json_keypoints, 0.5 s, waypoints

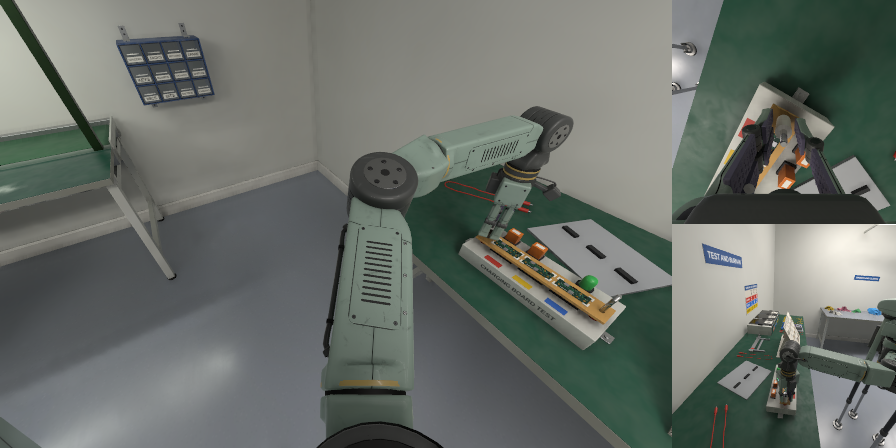R 838 -130 91, 0 0 -100, 100 -9 0, 27. Base. Head 23 41. Camera 234 33 534, 69 29 -66, 39 -92 0
{"arm": {"points": [838.1, -130.1, 211.3, 814.6, -128.3, 91.2, 861.9, -132.5, 91.3]}, "base": [0.0, 0.0, 0.000], "head": [0.400, 0.720]}

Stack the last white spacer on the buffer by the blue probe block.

{"arm": {"points": [844.3, -127.5, 284.3, 821.3, -124.1, 164.2, 868.1, -132.0, 164.4]}, "base": [-0.1, 0.0, 0.000]}
